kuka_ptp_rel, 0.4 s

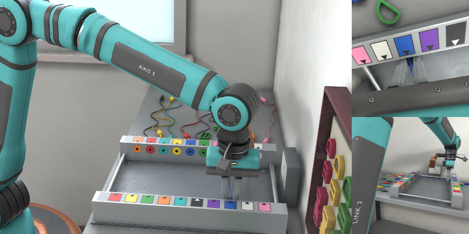R joints 19 13 95 0 71 -109, 739 -231 50, 0 0 -100, -100 0 0, 12. Camera 710 -1122 651, -10 91 -41, 99 11 0

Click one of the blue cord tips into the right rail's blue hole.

PTP_REL {A1 -0.09, A2 -0.14, A3 -0.56, A4 0.01, A5 0.70, A6 0.06}
GRIP(24.3)
